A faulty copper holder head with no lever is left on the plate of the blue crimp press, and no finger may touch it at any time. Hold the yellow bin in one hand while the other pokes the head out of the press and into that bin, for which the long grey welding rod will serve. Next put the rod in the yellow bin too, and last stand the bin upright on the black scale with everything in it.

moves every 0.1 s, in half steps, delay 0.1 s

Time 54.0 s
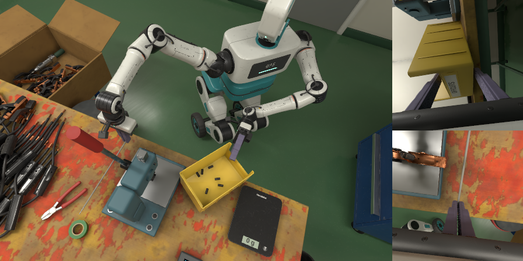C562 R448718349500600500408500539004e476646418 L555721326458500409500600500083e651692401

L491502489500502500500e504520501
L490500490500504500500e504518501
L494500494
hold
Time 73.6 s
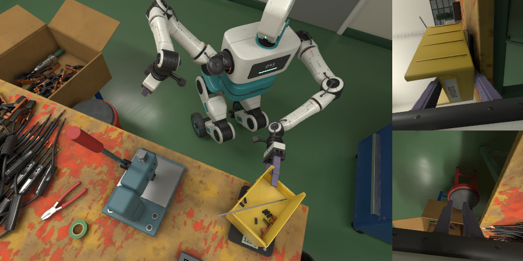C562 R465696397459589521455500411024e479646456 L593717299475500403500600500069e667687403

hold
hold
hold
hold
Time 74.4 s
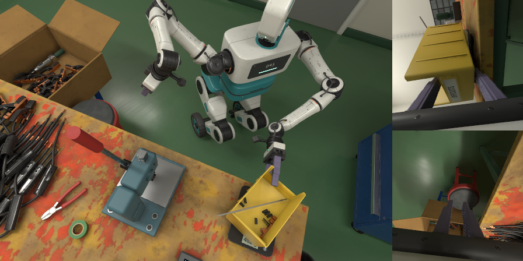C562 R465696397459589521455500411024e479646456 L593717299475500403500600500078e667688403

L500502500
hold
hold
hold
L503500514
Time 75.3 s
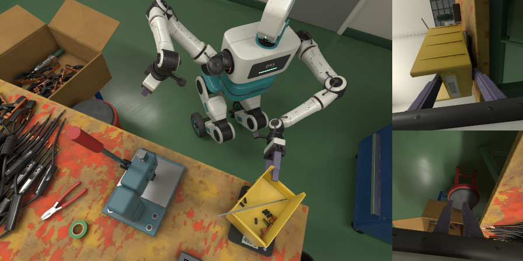C562 R465696397459589521455500411024e479646456 L595717308475500403500600500078e675686405

L524486600
L522476593
L519468579500500500500
L513472556
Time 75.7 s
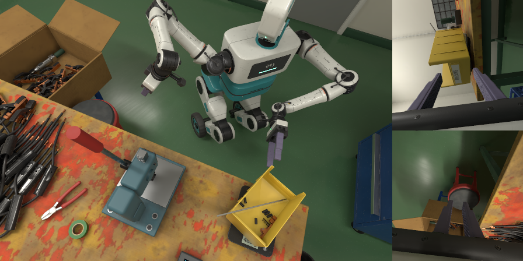C562 R465696397459589521455500411024e479646456 L600713329474500403500600500078e685680410

L509480534
L505488515
hold
hold
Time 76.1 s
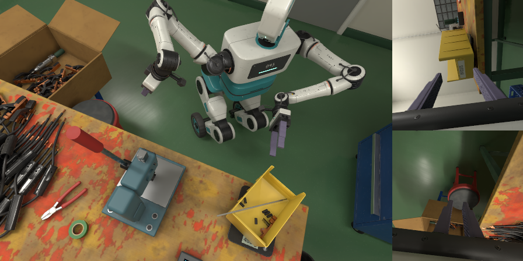C562 R465696397459589521455500411024e479646456 L602710336474500403500600500078e687678412

hold
hold
hold
hold
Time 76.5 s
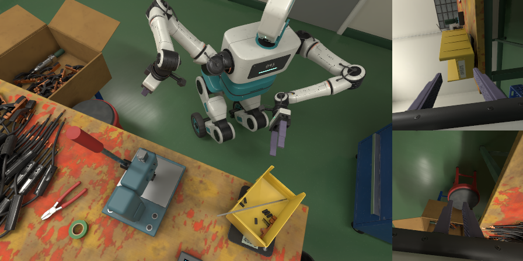C562 R465696397459589521455500411024e479646456 L602709336474500403500600500078e687678412

hold
hold
hold
hold
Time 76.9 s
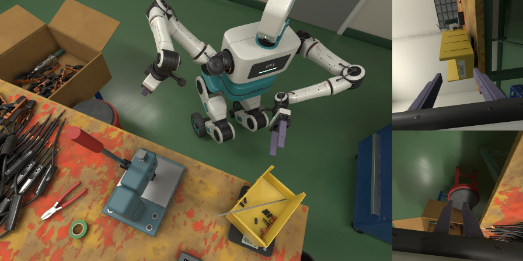C562 R465696397459589521455500411024e479646456 L602710336474500403500600500078e687678412

done
